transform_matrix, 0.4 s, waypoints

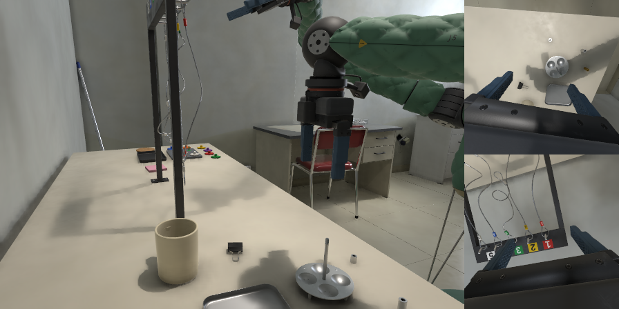R 936 -104 539, 91 16 -39, -17 99 1, 110. L 849 203 211, 0 0 -100, 0 100 0, 110. Camera 1112 688 351, -19 -96 -23, -98 19 0
right matrix: -0.382 -0.168 0.909 0.936 -0.059 0.986 0.157 -0.104 -0.922 0.006 -0.387 0.539; gripper: 0.110
left matrix: -1.000 0.000 -0.002 0.849 0.000 1.000 0.002 0.203 0.002 0.002 -1.000 0.211; gripper: 0.110

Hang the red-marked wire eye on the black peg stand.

done
